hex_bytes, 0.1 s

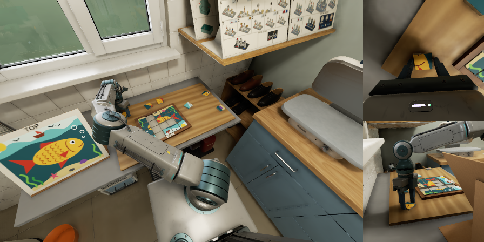R -382 667 574, 0 100 0, 96 0 -29, 55. Camera 1537, 0 79 61, 100 0 0

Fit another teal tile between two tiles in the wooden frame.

800800800800800800A0C
